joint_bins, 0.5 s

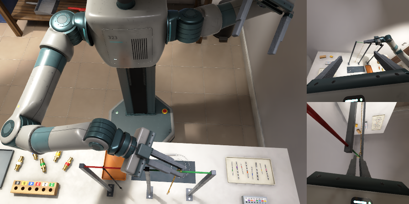R joints 79 19 -62 106 -107 56 -163, 627 159 545, 29 83 -48, -93 36 6, 12. L joints 97 112 -28 134 -50 76 43, 294 400 727, 79 -38 -49, -17 -90 41, 128. Torso joints 833. Camera 772 79 1247, -48 2 -88, 3 100 0

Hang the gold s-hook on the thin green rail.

128 128 128 128 127 128 128 16 128 128 128 128 128 128 128 255 128
